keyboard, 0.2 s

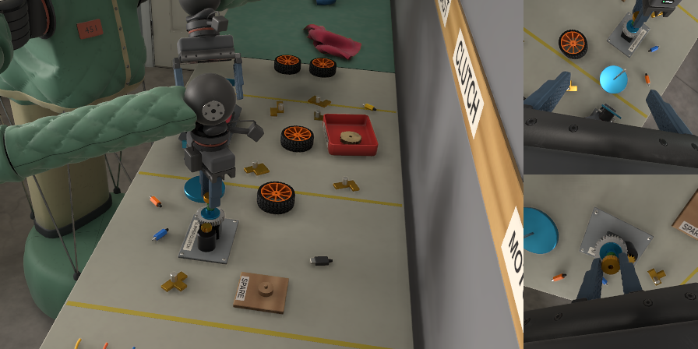R -66 706 919, 0 100 0, 49 0 -87, 24. L -78 602 1122, 15 83 -53, -96 0 -27, 110. Camera 1646, 3 58 82, 100 -4 0

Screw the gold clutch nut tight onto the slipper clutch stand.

R> q8 z15
